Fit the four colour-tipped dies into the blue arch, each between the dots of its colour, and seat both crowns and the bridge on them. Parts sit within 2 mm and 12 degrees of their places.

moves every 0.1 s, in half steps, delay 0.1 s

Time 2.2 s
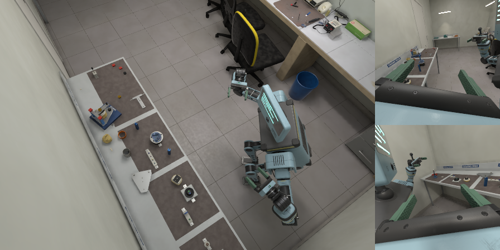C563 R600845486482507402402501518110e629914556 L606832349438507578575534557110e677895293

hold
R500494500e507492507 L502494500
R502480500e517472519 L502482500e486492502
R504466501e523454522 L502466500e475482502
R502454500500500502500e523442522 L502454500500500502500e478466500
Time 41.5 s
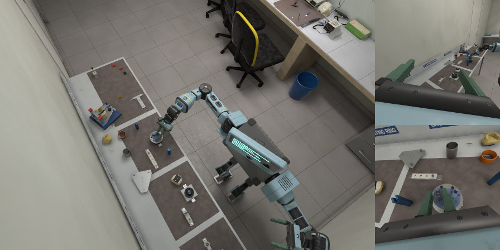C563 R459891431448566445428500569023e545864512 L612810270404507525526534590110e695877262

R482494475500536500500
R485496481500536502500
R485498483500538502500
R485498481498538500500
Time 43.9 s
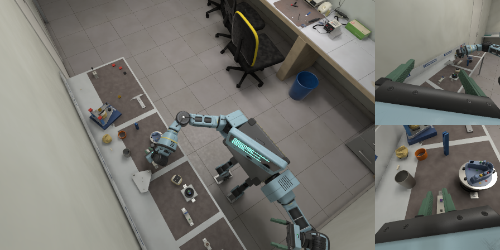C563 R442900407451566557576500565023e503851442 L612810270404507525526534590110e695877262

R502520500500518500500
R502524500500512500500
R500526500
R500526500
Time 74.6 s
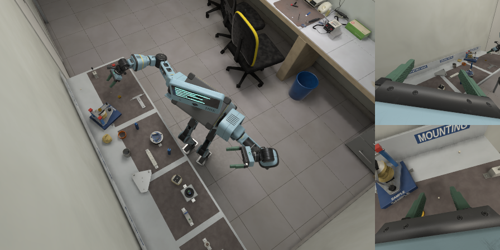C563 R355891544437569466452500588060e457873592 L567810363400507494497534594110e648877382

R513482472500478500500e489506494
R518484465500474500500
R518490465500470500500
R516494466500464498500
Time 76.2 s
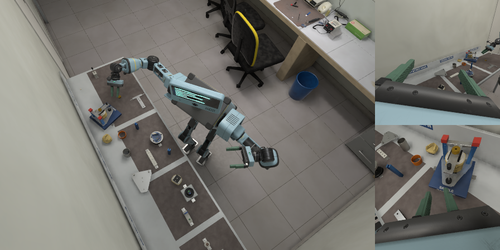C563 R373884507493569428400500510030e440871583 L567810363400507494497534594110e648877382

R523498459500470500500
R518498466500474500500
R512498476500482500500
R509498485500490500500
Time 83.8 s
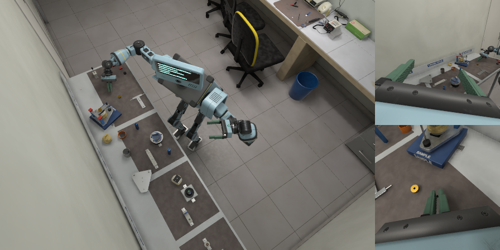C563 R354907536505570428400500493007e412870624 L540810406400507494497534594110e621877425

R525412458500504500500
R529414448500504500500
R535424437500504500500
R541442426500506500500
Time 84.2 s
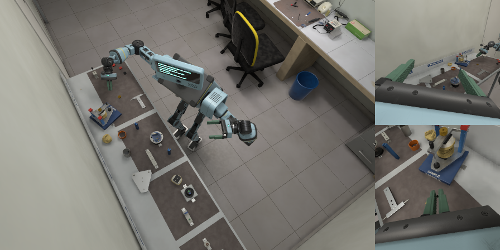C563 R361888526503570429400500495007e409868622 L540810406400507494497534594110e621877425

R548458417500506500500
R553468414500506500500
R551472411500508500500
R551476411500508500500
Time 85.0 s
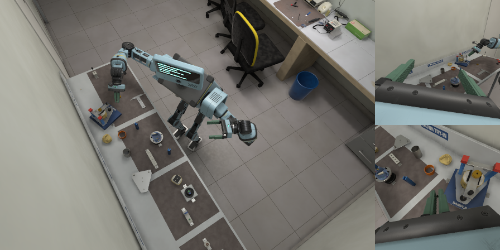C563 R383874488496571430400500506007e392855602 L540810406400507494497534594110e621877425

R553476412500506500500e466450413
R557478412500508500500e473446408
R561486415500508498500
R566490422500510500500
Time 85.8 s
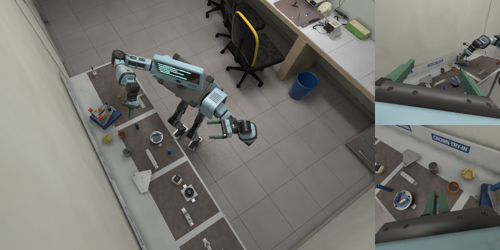C563 R412869452485572432402500522007e383835560 L540810406400507494497534594110e621877425

R587526452498522500500e528472383
R588532458496522499500e541476379
R587536462496522501500e548482380
R589538464498522500500e561490378
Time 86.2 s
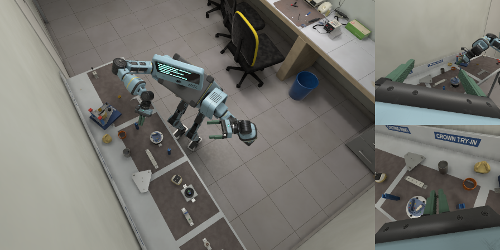C563 R431875442473571434407500538007e389828534 L540810406400507494497534594110e621877425

R591540465498524500500e571496380
R587538468498524500500e579500390
R580538469498522500500
R565536474498520500500
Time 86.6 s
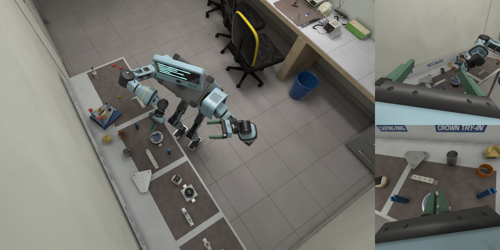C563 R450884434461570440416500554007e405827508 L540810406400507494497534594110e621877424

R550534482500516500500
R528532490500510500500
R511528496
R502518498
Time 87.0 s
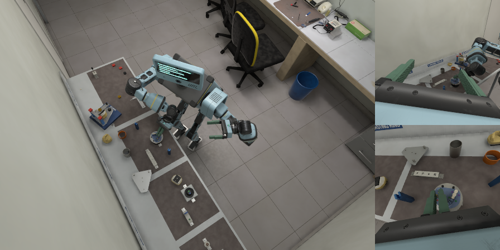C563 R460891431455569444422500563007e418831494 L540810406400507494497534594110e621877425

hold
hold
hold
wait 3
R500504500
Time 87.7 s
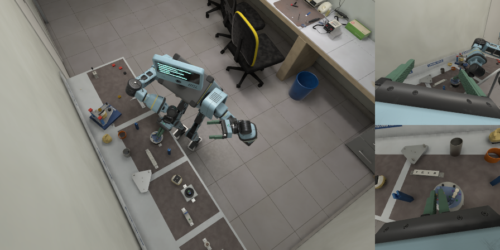C563 R460893431455569444422500562007e418832493 L540810406400507494497534594110e621877425

R500508500
hold
hold
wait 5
R498506502
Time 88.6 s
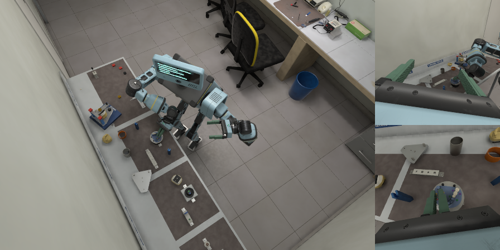C563 R460894431455569444422500562007e418833493 L540810406400507494497534594110e621877425

R495512503
R498512502
R500510500
R500510500e502500498
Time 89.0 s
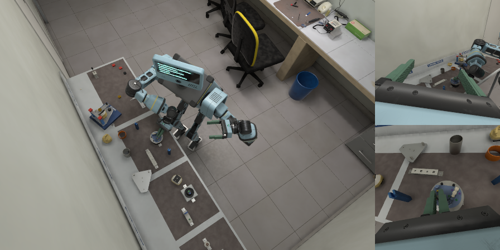C563 R459896431455569444422500562007e418834493 L540810406400507494497534594110e621877425

R500508500e500498500
R500504500e500498500
hold
hold
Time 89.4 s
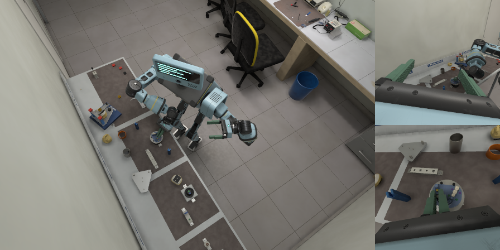C563 R459897431455569444422500562007e418834493 L540810406400507494497534594110e621877425

hold
R500500500500500500517
hold
hold
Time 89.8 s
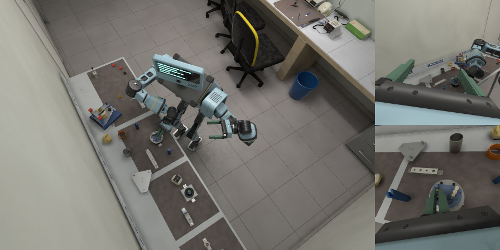C563 R459897431455569444422500562013e418834493 L540810406400507494497534594110e621877425

hold
hold
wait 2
R500486500
R500470500500500500536
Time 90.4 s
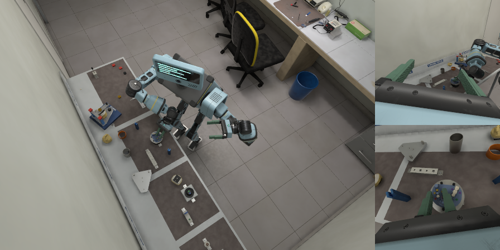C563 R459897431455569444422500562024e418834493 L540810406400507494497534594110e621877425

R500450500500502500500
R493438503500506500500
R470438521500510500500
R443448539500512500500e461464550
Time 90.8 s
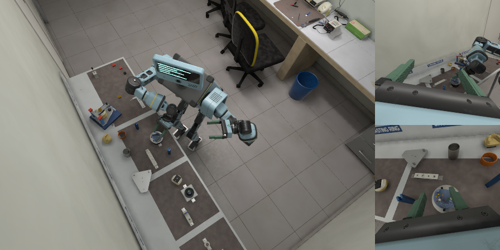C563 R458885432454569445424500565060e418829495 L540810406400507494497534594110e621877425

R422468552500512500500
R413488560500512500500
R411498562500512500500
R411500560500512502500e443500576
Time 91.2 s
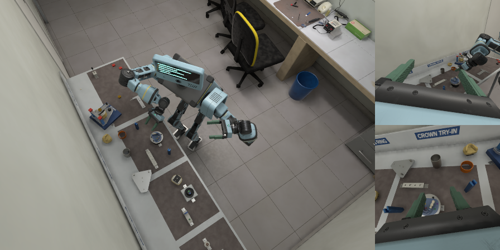C563 R441880444449569449430501571060e406825508 L540810406400507494497534594110e621877425

R411500562502512502500e448500582
R412500562502512500500e449508587
R413502560500512500500e452512591
R411500560500512500500
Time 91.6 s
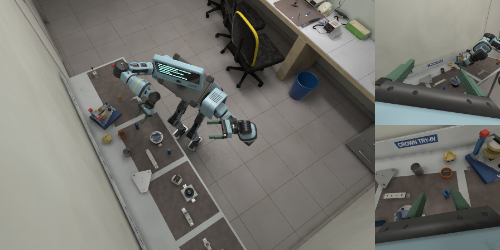C563 R421880458444569454436500577060e393826526 L540810406400507494497534594110e621877425

R413500560502510500500
R413500560500510502500e473522601
R413500560500512502500
R411498562500512500500
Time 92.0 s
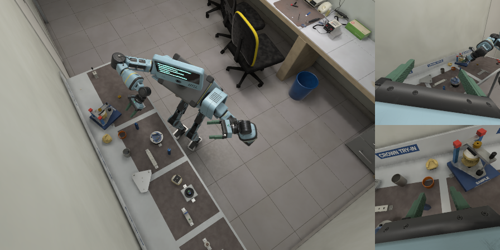C563 R401880471441569458443500582060e385830549 L540810406400507494497534594110e621877425

R411500562500512500500
R413500560500512502500
R415500561502510502500
R412500562502510500500
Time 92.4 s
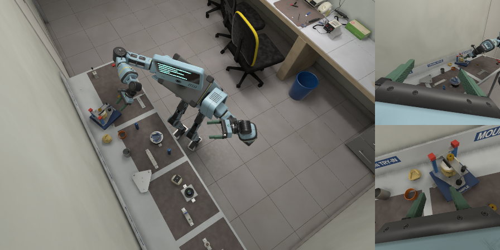C563 R382880485437569463450500586060e383839571 L540810406400507494497534594110e621877425

R411500562500512500500
R411498560500512500500
R413498560500512502500
R415500561500512502500
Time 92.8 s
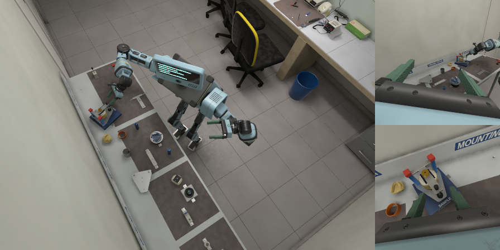C563 R362879498435569469457500590060e386848589 L540810406400507494497534594110e621877425

R413500560500510500500
R413500560500510500500
R412500562500512500500
R413500560500512502500
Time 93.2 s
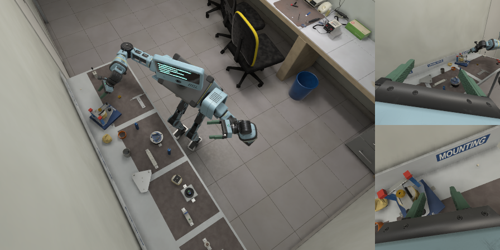C563 R343880512432569474465500594060e390855600 L540810406400507494497534594110e621877425

R413498560500510502500
R414500563500510500500
R415500561500512500500
R413500560502512502500
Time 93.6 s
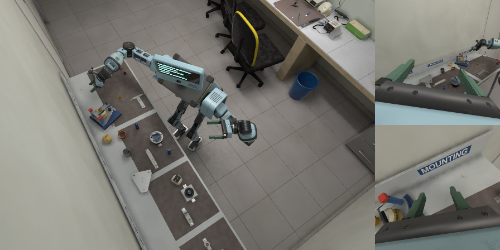C563 R323880526430569480473500596060e393857605 L540810406400507494497534594110e621877425

R413500560502510502500
R415500561500510500500
R415502561500514500500
R417508557500514502500
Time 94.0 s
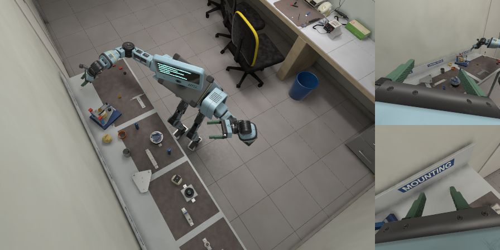C563 R303880539429569486481500598060e393857604 L540810406400507494497534594110e621877425

R436528544500512502500
R457546529500508502500e494494489 Le502500500
R480546513500504502500
R493536505500504500500
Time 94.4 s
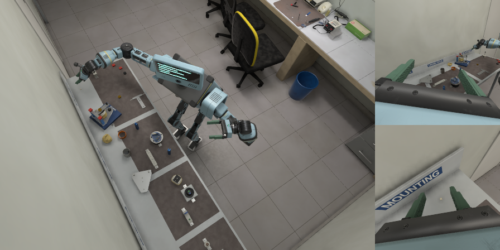C563 R291887548427568492488500599060e391856600 L540810406400507494497534594110e621877425

R500524500
hold
hold
hold
hold
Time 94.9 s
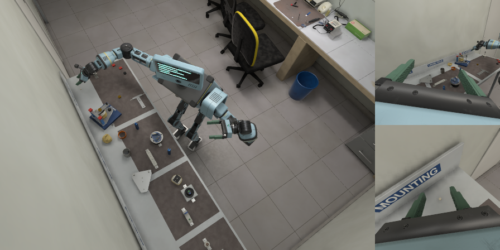C563 R291891548427568493490500599060e390856600 L540810406400507494497534594110e622877425

R494518497500494500460
R489536494500488500460
R485552491500480500463
R488560490500472500500
R493554495500468500500
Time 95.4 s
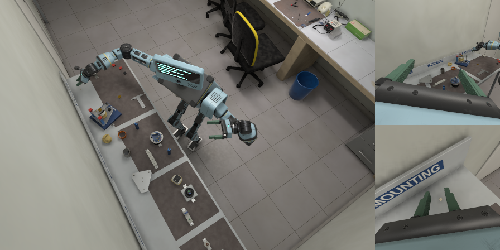C563 R288898547428568486481500598027e390857599 L540810406400507494497534594110e622877425

R498542498500470500500
R500530498500476500500
R500524498498484500500
R500522500498492500500
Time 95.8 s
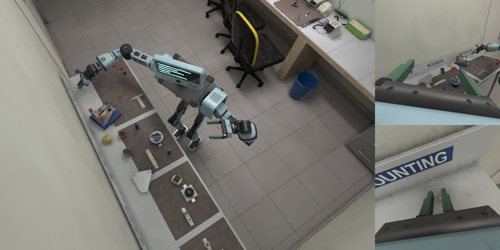C563 R287907546433568471460499592019e390859600 L540810406400507494497534594110e622877425

R500522500500496500500
R500514500
R500506500
hold
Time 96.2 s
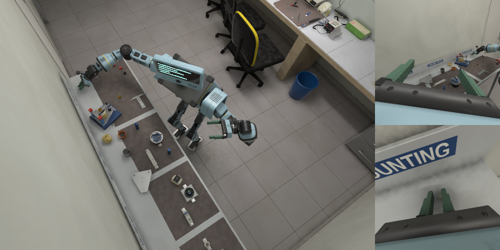C563 R287912546434568468457500590019e390859599 L540810406400507494497534594110e622877425

hold
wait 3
R498504502500504500500
R496510501500506500500
R498514502500504500500
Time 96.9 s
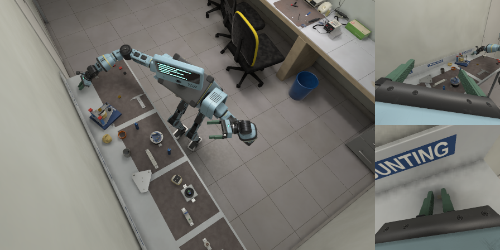C563 R287912546433568469458500591019e390859599 L540810406400507494497534594110e622877425

R500516502500502500500
R500514502
R500512500
hold
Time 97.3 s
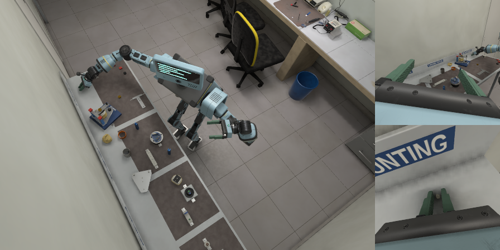C563 R287915546433568470460500592019e389860598 L540810406400507494497534594110e622877425

R500506500
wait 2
R500500500
R500496500500500498489
R500494500
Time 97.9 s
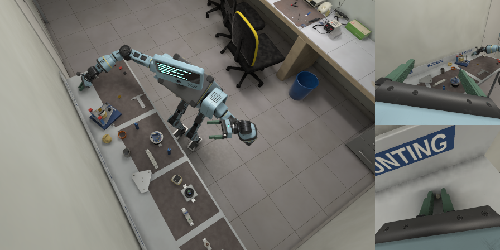C563 R287915546433568470460500592019e389860598 L540810406400507494497534594110e621877425

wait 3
R500500500500500500497
hold
hold
R500486500
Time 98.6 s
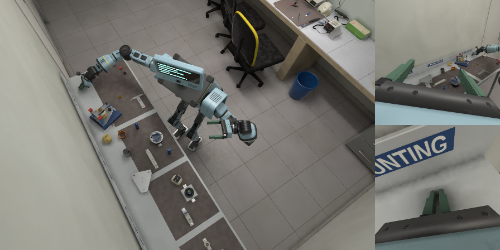C563 R287915546433568470460500592009e389860598 L540810406400507494497534594110e622877425

R500468500
R500446500500498500500
R500436500502496500500
R500456500
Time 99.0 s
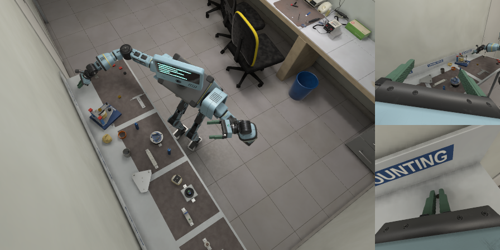C563 R287906546433568470459500591009e390859599 L540810406400507494497534594110e622877425

R500486500500500500500
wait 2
R500500500
hold
R500474500500498500500
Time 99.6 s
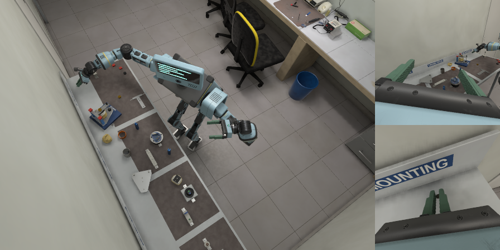C563 R287902546434568469458500591009e390858600 L540810406400507494497534594110e622877425

R498430500500496500500
R509404493500496500500
R525404482500496500500
R548426466500494500500
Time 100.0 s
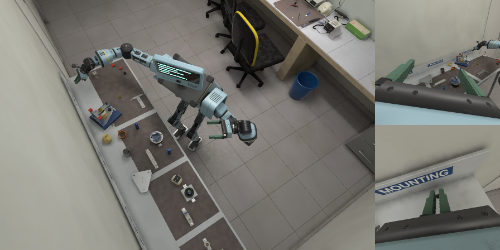C563 R288890546434568468456500590009e391857601 L540810406400507494497534594110e621877425

R569460449500492500500
R583484441500492500500
R588496438500492500500
R590500436500494500500
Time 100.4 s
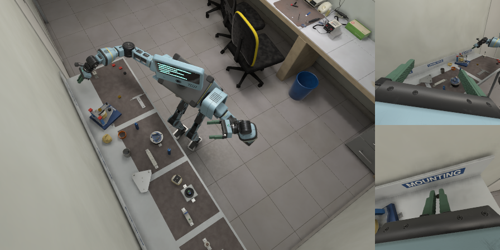C563 R302879536436568465451500587009e393857605 L540810406400507494497534594110e622877425

R590502436500494500500
R590502436498492500500
R588502438
R588502438500494498500
